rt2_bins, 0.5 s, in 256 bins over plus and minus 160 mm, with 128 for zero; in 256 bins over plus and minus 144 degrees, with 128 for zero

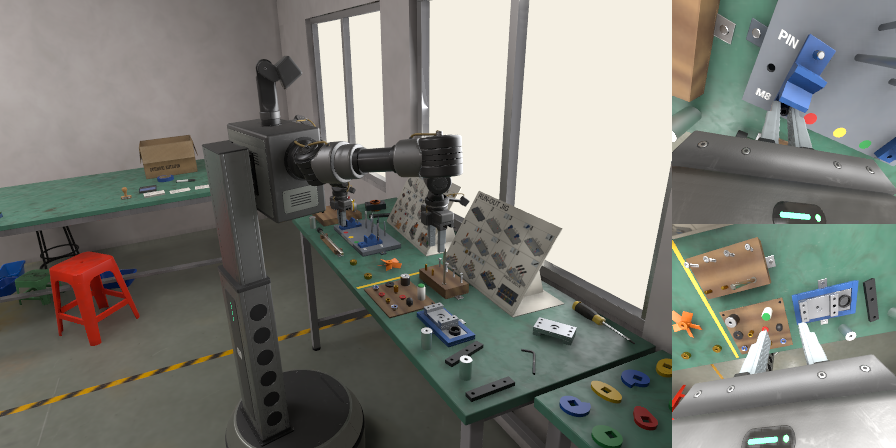R 364 -432 217, 0 0 -100, -17 -98 0, 41. L 461 298 49, 0 0 -100, 8 -100 0, 12. Base. Camera -528 -1410 810, 46 81 -36, 86 -51 -7

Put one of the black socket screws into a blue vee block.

0 128 128 128 128 128 128 160 128 128 128 128 128 97 193 128 128 128
